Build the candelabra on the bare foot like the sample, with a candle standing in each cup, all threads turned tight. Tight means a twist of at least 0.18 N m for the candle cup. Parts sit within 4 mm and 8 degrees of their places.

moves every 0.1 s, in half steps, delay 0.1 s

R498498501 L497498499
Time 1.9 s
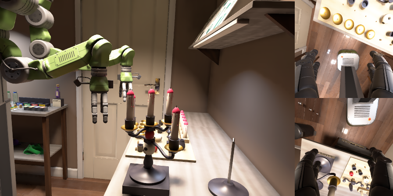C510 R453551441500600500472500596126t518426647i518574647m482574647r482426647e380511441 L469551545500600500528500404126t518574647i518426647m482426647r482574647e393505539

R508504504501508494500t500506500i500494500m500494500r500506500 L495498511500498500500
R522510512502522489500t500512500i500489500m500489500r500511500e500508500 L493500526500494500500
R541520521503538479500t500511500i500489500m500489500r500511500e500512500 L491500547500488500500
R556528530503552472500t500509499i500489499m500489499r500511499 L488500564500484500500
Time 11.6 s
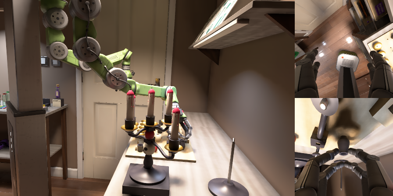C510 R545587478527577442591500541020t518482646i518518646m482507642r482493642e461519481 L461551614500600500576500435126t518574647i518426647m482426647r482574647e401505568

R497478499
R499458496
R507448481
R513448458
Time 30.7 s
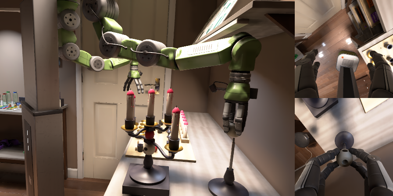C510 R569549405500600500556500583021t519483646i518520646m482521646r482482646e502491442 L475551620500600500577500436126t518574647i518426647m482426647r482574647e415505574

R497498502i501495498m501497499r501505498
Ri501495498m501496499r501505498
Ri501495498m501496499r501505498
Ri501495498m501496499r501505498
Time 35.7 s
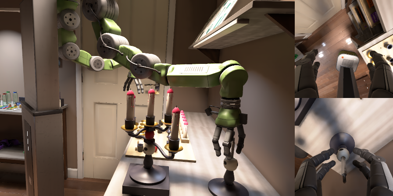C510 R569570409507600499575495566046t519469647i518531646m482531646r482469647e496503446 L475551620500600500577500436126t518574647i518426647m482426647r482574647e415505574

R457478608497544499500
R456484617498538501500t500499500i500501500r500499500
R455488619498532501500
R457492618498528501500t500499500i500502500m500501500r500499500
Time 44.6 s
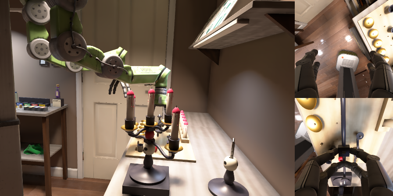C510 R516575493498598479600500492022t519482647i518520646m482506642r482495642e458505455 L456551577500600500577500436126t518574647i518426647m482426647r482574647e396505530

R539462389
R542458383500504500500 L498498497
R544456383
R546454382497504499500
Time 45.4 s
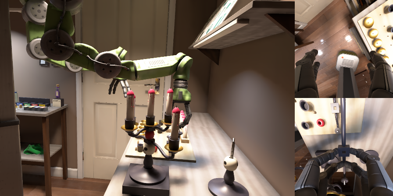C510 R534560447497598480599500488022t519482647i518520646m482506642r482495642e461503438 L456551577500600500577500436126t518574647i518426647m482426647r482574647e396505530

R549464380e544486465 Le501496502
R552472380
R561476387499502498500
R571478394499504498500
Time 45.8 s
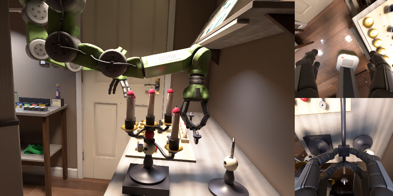C510 R544554423497598480599500487022t519482647i518520646m482506642r482495642e469501431 L455551576500600500577500436126t518574647i518426647m482426647r482574647e396505529

R576482413499508498500
R576486434499510498500
R564488459499508498500
R548490478499506498500
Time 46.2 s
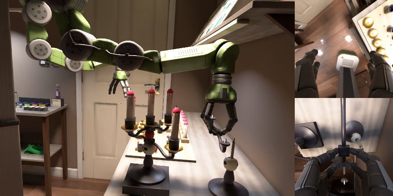C510 R557551405496598480599501483022t519482647i518520646m482506642r482495642e485494423 L456551576500600500577500436126t518574647i518426647m482426647r482574647e396505529

R524492493
hold
hold
hold
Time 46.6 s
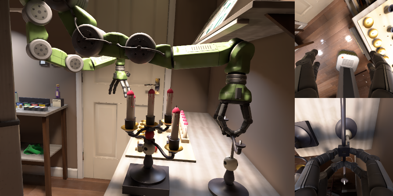C510 R566550400495598480598501479022t519482647i518520646m482506642r482495642e492489422 L456551576500600500577500436126t518574647i518426647m482426647r482574647e396505529

hold
hold
hold
R496496501
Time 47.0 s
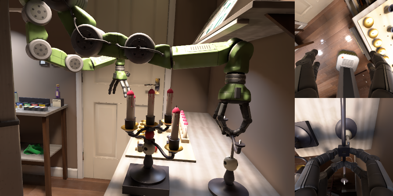C510 R566550401495598480598500480022t519482647i518520646m482506642r482495642e492489422 L455551576500600500577500436126t518574647i518426647m482426647r482574647e396505529

hold
hold
hold
hold
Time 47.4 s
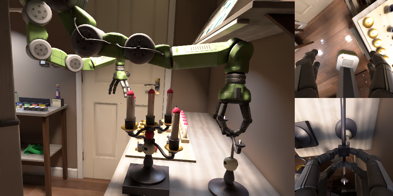C510 R566550401496598480598500480022t519482647i518520646m482506642r482495642e491489422 L456551576500600500577500436126t518574647i518426647m482426647r482574647e396505529

Rt500515495i500478491
hold
hold
hold
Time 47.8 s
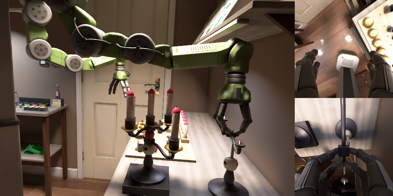C510 R566550401495598480598500480022t519481647i518520646m482506642r482495642e492489422 L456551576500600500577500436126t518574647i518426647m482426647r482574647e396505529

Rt500514494i500479491m500494497r500507497
R494494502t500513495i500480492m500495498r500506498
Ri500481493r500505498
hold
Rm500495498
Rt500512496m500496498r500505498
Ri500482493r500504498
hold
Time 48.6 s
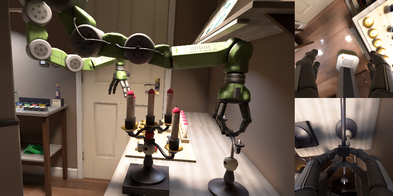C510 R566550401495598480598500480022t519481647i518520647m482507643r482494643e491489422 L456551576500600500577500436126t518574647i518426647m482426647r482574647e396505529

hold
hold
R507498503500502500500t500511496i500483494m500497499r500503499e517478500
R518498505
R519498507498500501500
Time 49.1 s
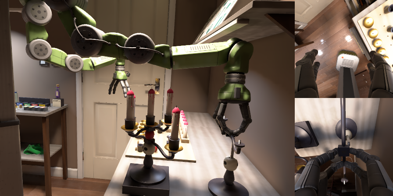C510 R566550401495598480598500480023t519481647i518520647m482507643r482494643e492488422 L456551576500600500577500436126t518574647i518426647m482426647r482574647e396505529

R512500507
R505502504500500500500
R498504501
R494508499
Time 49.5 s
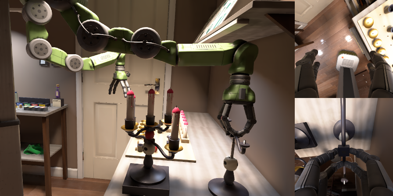C510 R570551402494598479598501479023t519481647i518520647m482507643r482494643e496484422 L456551576500600500577500436126t518574647i518426647m482426647r482574647e396505529

R496512501
R496518501
R498520501
R497516499
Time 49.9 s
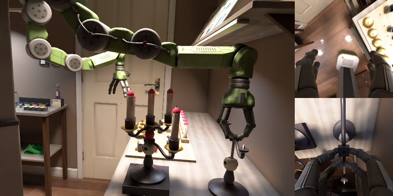C510 R570555402494598479598501479023t519481647i518520647m482507643r482494643e496485422 L455551576500600500577500436126t518574647i518426647m482426647r482574647e396505529

R496508501
R496502501
hold
hold
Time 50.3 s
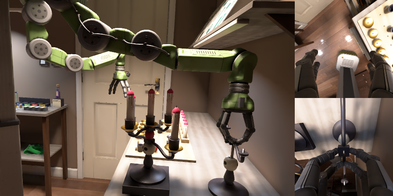C510 R570558402494598479598501479023t519481647i518520647m482507643r482494643e497486422 L456551576500600500577500436126t518574647i518426647m482426647r482574647e396505529

hold
hold
R496514501
R496534501
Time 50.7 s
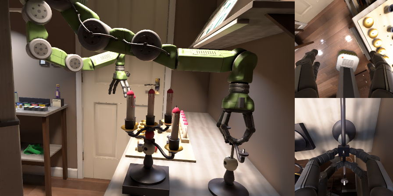C510 R570558402494598479598501479023t519481647i518520647m482507643r482494643e497486422 L456551576500600500577500436126t518574647i518426647m482426647r482574647e396505529

R496546501
R497542502
R497532502
R497520502t500509497i500488496m500498499r500502499
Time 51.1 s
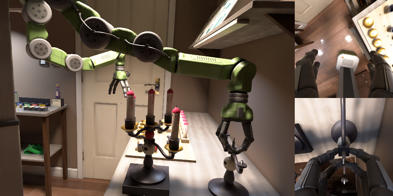C510 R570566402494598479598502479023t519481647i518520647m482507643r482494643e498488422 L456551576500600500577500436126t518574647i518426647m482426647r482574647e396505529

R496510501t500503499i500496499m500499500r500501500
R496504501500498500500t500499500i500501500m500501500r500499500
Ri500501500m500501500r500499500
Rt500498500i500501500m500502500r500498500
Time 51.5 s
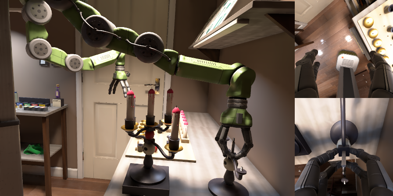C510 R570570402494598479598502479025t518480647i518521647m482507643r482493643e499488422 L455551576500600500577500436126t518574647i518426647m482426647r482574647e396505529

Rt500498500i500502500m500503500r500497500
Rt500495500i500505500m500509501r500491501
R496498501t500492499i500509499m500515502r500484502
Rt500494499i500506499m500515502r500484502
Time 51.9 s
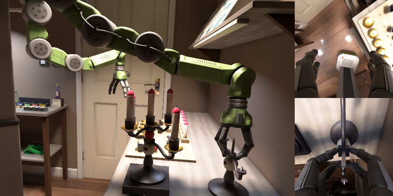C510 R570570402494598479598502480029t518478648i518523647m482510643r482491643e499488422 L456551576500600500577500436126t518574647i518426647m482426647r482574647e396504529

Rt500497499i500502500m500511502r500488502
Rm500507502
Rr500497501
hold
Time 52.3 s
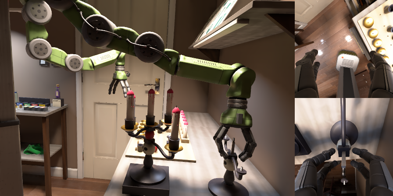C510 R570570402494598479598502480042t518471647i518529647m482525646r482475646e499488422 L455551576500600500577500436126t518574647i518426647m482426647r482574647e396504529

R497494502r500499500
R497480509r500499500
R500466524m500501500
R506460552502502499500r500499500
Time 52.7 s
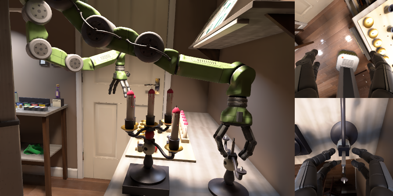C510 R570568403494598479598501480041t518472646i518528647m482527647r482473646e499487422 L456551576500600500577500436126t518574647i518426647m482426647r482574647e396504529

R508460579502504499500i500501500r500499500
R498460600502510499500m500501500
R481464612504516499500t500499500m500501500r500498500
R453474609506526498500m500501500e464514543
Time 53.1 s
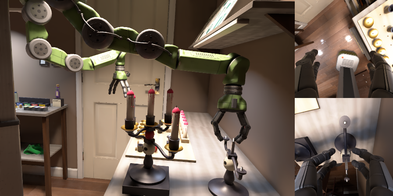C510 R571560420494598480597501475041t518472646i518529647m482528647r482472646e499485429 L456551576500600500577500436126t518574647i518426647m482426647r482574647e396504529

R428484601506532498500t500498500i500501500m500502500r500498500
R408496589506538498500
R398504581508542497500i500502500m500502500r500499500
R394510579508542497500t500499500r500499500
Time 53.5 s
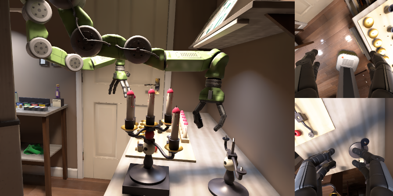C510 R557558440493599486589500454044t518470646i518530647m482530647r482470646e487489437 L456551576500600500577500436126t518574647i518426647m482426647r482574647e396504529

R396518578506542498500t500499500i500502500r500498500
R398524578506542498500m500501500r500499500
R401530579506540498500t500499500m500501500r500499500e422526509
R404536579507540496500i500501500r500499500
